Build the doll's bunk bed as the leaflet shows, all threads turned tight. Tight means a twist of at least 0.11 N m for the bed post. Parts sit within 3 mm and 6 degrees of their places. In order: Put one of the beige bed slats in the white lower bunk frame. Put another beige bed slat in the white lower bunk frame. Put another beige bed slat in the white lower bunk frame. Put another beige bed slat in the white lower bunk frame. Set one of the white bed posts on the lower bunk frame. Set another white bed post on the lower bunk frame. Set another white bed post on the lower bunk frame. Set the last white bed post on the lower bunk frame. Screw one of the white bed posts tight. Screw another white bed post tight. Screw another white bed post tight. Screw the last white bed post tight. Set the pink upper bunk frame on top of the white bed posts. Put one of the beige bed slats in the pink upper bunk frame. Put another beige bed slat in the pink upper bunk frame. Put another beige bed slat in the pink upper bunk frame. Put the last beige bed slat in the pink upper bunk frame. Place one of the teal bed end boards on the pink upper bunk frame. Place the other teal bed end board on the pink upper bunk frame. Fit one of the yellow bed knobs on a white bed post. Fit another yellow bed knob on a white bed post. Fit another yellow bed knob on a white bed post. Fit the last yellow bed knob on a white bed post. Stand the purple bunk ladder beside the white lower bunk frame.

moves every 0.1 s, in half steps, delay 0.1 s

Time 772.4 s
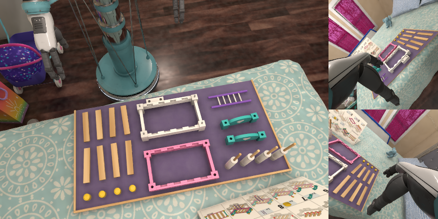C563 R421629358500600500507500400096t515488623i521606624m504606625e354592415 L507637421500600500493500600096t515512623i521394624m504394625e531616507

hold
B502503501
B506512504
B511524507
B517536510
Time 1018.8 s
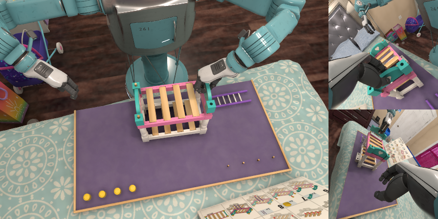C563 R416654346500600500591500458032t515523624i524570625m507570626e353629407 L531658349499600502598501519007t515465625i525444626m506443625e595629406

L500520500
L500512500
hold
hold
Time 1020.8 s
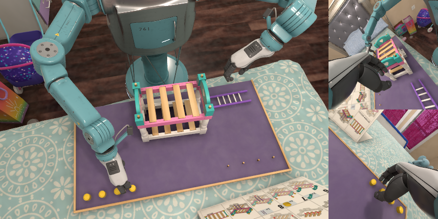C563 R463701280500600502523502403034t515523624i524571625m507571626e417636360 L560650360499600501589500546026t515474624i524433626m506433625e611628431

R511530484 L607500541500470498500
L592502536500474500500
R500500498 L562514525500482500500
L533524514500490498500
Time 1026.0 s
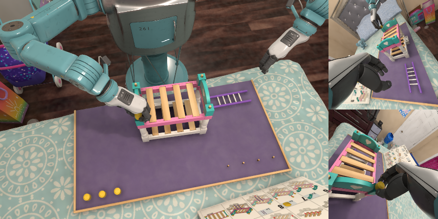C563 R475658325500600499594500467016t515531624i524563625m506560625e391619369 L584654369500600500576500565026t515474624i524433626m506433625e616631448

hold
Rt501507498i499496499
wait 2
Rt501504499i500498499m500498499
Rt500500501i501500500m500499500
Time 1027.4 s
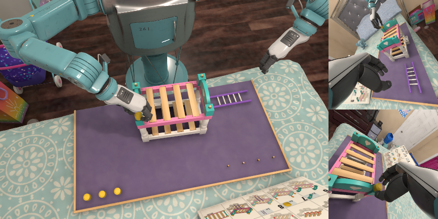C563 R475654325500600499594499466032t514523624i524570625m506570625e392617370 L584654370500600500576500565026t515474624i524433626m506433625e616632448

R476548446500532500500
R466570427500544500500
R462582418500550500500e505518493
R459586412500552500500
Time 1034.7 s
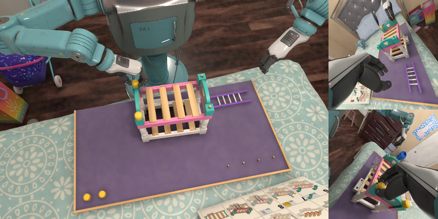C563 R471659357504600497600496501019t517530624i524563625m507564625e377622377 L584654369500600500576500565026t515474624i524433626m506433625e616632448

R500496500t500497500i500503500m500503500
R500478500t500494500i500507500m500506500e501482504
R500460498500502500500t499494500e505476503
R495466485500510500500
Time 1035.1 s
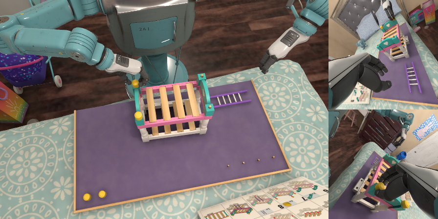C563 R470656357504600497600496501028t516526624i524568625m507569625e378619378 L584654369500600500576500565026t515474624i524433626m506433625e616632448

R487484464500520500500
R476494437500536502500
R468500414502550502500
R461502400502560500500
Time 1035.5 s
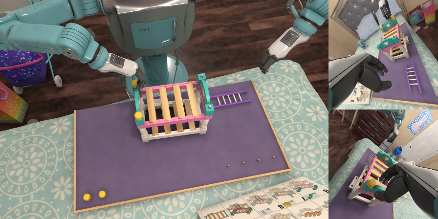C563 R467652347503600497598497481033t516523624i524571625m507571625e377618378 L584654369500600500576500565026t515474624i524433626m506433625e616632448

R460502394500564500500e499488504
R459502392500564502500e510482498
R459500392500564502500
R459502390500566502500
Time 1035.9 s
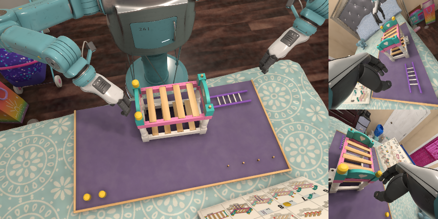C563 R458653325501600498579498439034t516523624i524571625m507571625e379616378 L584654370500600500576500565026t515474624i524433626m506433625e616632448

R459502390500566500500
R459502392500564500500
R459502392500564500500e556484471
R461502389500564500500e567486469
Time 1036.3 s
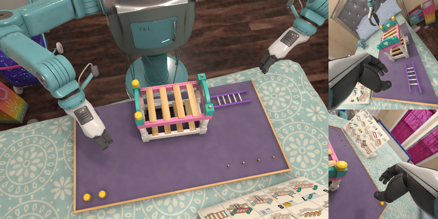C563 R449653301500600500542500409034t516523624i524571625m507571625e388614373 L584654369500600500576500565026t515474624i524433626m506433625e616631448

R461506391498564500500e577494467
R462530397500562500500
R466556407500556500500
R478588435498538502500
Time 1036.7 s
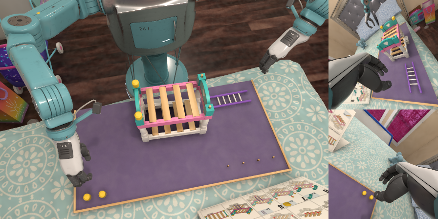C563 R440657279501600501497501400034t516523624i524571625m507571625e406617365 L584654369500600500576500565026t515474624i524433626m506433625e616631448

R489614465498520502500
R495628487498508500500
R497632496e497554493
R500628500
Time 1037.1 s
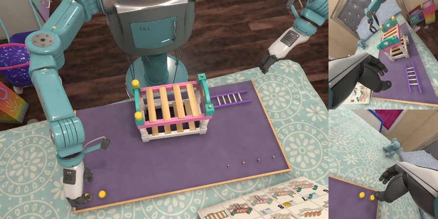C563 R438681272500600501484501401034t516523624i524571625m507571625e409629362 L584654369500600500576500565026t515474624i524433626m506433625e616631448

R502620500
R500594500
R500562500
R500530500
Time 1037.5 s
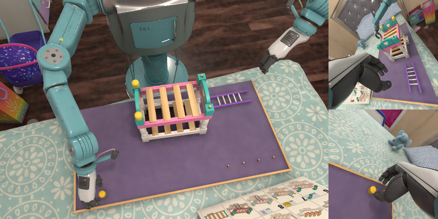C563 R437704272500600501484501401034t516523624i524571625m507571625e411639361 L584654369500600500576500565026t515474624i524433626m506433625e616631448

hold
hold
hold
R500512500
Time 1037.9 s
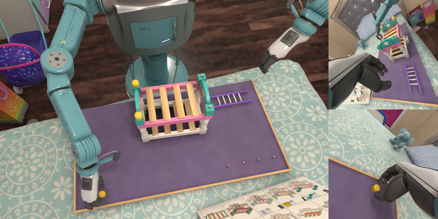C563 R438706272500600500484500401034t516523624i524571625m507571625e411640361 L584654369500600500576500565026t515474624i524433626m506433625e616631448

R500526500t499503500i500497500m500497500
R502532500t499505500i500495500m500495500
R502528500i500494500m500495500
R500516500t500504500i500494500m500495500
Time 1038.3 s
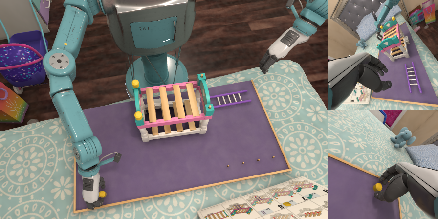C563 R438711272500600500484500401027t515526624i524568626m507568625e413644361 L584654369500600500576500565026t515474624i524433626m506433625e616631448

Rt500504500i500495500m500495500
hold
Rt500504500i500497500m500496500
Rt500502499i499498499m500499499
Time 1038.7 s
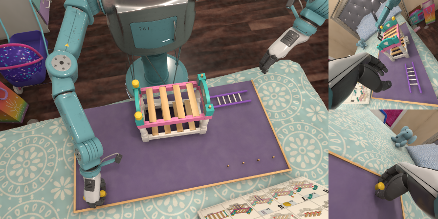C563 R438712272500600500484500401019t515529624i524563626m507563626e413644361 L584654369500600500576500565026t515474624i524433626m506433625e616631448

Rt501506498i499496498m499497498
Rt501507498
Rt501508498m500497499
hold
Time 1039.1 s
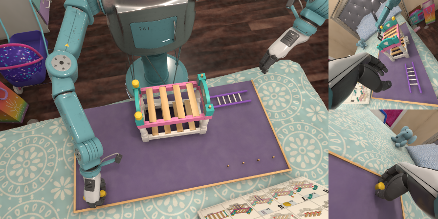C563 R438712272500600500484500401017t515530624i524562625m506562625e413644361 L584654369500600500576500565026t515474624i524433626m506433625e616631448

Ri499496500
Rt500506499m500497499
hold
R500496500
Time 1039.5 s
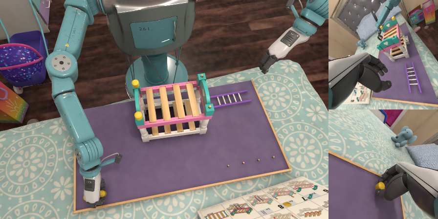C563 R438712272500600500484500401017t515530624i524562626m507563625e413644361 L584654369500600500576500565026t515474624i524433626m506433625e616631448

R502476502
R507452505500498500500e486462499
R525426516500490500500
R547410532500480500500
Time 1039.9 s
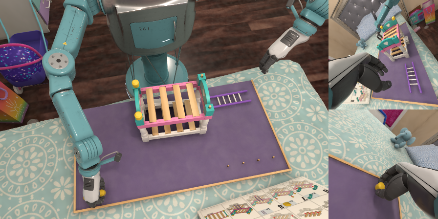C563 R439705273500600500485500401017t515530624i524561626m507562625e410637361 L584654369500600500576500565026t515474624i524433626m506433625e616632448

R574418549500468500500
R591436560500460502500
R600446567500458502500e495460505
R605448570502456500500e507462503
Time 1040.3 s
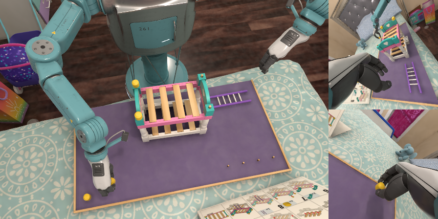C563 R455689284499600499510499400017t515530624i524561626m507562625e405627363 L584654369500600500576500565026t515474624i524433626m506433625e616632448

R607448570502454500500e513466504
R607448570502454500500e522474500
R605450570502456500500e528478499
R605448570502456498500e535476500
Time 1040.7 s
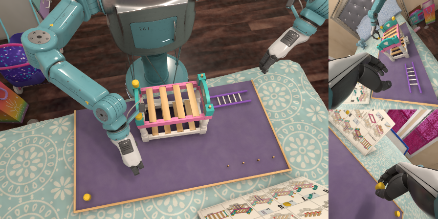C563 R478678298499600500541500409017t515530624i524561626m507562625e410621363 L584654369500600500576500565026t515474624i524433626m506433625e616632448

R604448568502456498500
R604448568500456500500
R602452568500456500500
R602450568500456500500
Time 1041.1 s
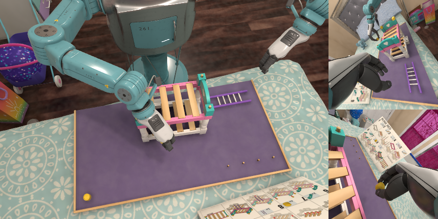C563 R501667313499600499569500427017t515530624i524561626m507562625e420617363 L584654369500600500576500565026t515474624i524433626m506433625e616631448

R604448568502456500500e571486507
R602450568502456500500e579488510
R593454562500460500500e576490514
R579464552500466498500
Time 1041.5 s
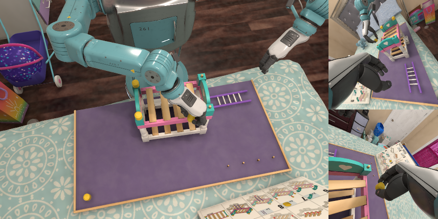C563 R523656328499600500588501453017t515530624i524561626m507562625e436615365 L584654369500600500576500565026t515474624i524433626m506433625e616631448

R553484535500478498500
R528508519500488500500
R511510506
hold
